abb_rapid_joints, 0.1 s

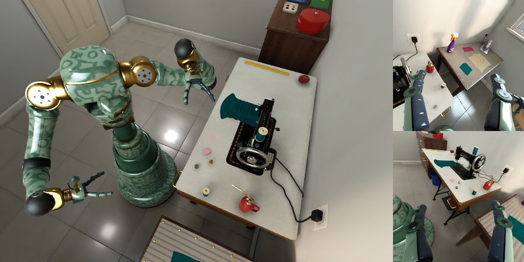R joints 36 33 -18 103 107 -86 18, 373 -63 1008, -13 92 -36, 93 24 27, 83, tips 0 -50 96, 0 49 97. L joints 23 65 44 143 -103 97 -37, 309 296 1203, 92 -6 -40, 8 -94 32, 83, tips 0 50 96, 0 -49 97. Torso joints 379. Camera 680 128 1650, -51 22 -83, 37 93 2
T_ROB_R: MoveAbsJ [36.1,32.6,-18.4,103.4,106.9,-86.0,18.1], vmax, fine, tool0;
T_ROB_R: g_MoveTo 83.2;
T_ROB_R: Set_thumb [0.0,-49.5,96.4];
T_ROB_R: Set_index [0.0,49.0,96.9];
T_ROB_L: MoveAbsJ [22.9,64.8,43.6,143.1,-102.9,97.0,-37.1], vmax, fine, tool0;
T_ROB_L: g_MoveTo 83.2;
T_ROB_L: Set_thumb [0.0,49.7,96.4];
T_ROB_L: Set_index [0.0,-49.4,96.7];
Set_torso [378.7];

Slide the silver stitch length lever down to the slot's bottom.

T_ROB_R: MoveAbsJ [36.7,32.9,-18.4,104.5,107.1,-85.7,18.9], vmax, fine, tool0;
T_ROB_L: MoveAbsJ [23.8,65.5,44.4,143.0,-101.9,97.3,-36.7], vmax, fine, tool0;
Set_torso [354.7];
